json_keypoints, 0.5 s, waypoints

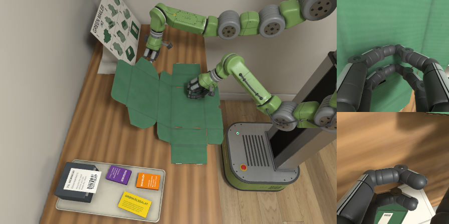R 737 -225 44, 21 17 -96, 26 94 22, 62, tips 18 25 95, 18 103 129, -18 103 128, -18 22 98. L 528 -39 16, 60 1 -80, 80 0 60, 0, tips 18 8 147, 18 -3 145, -18 -2 146, -18 9 148. Base. Camera 625 634 867, 1 -55 -83, -100 -2 0
{"right": {"points": [711.1, -245.4, 159.5, 725.9, -263.9, 34.9, 747.6, -186.9, 53.1], "thumb": [18.4, 24.7, 94.6], "index": [18.4, 102.8, 129.0], "middle": [-18.4, 103.2, 128.5], "ring": [-18.4, 21.8, 97.8]}, "left": {"points": [456.3, -39.4, 111.7, 536.5, -38.7, 21.8, 520.5, -38.7, 9.8], "thumb": [18.2, 8.2, 147.5], "index": [18.4, -3.0, 144.8], "middle": [-18.4, -2.2, 145.5], "ring": [-18.4, 9.2, 148.0]}, "base": [0.0, 0.0, 0.000]}

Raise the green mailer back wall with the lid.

{"right": {"points": [675.3, -221.2, 177.2, 678.5, -234.5, 50.6, 679.5, -151.7, 70.6], "index": [18.4, 106.2, 125.7], "middle": [-18.4, 103.1, 127.9], "ring": [-18.4, 21.6, 98.3]}, "left": {"points": [457.1, -39.0, 101.7, 537.4, -38.1, 11.9, 521.3, -38.2, -0.2], "thumb": [18.2, 3.2, 145.5], "index": [18.4, -4.7, 144.6], "middle": [-18.4, -0.7, 144.4], "ring": [-18.4, 2.2, 144.5]}, "base": [0.1, 0.0, 0.000]}
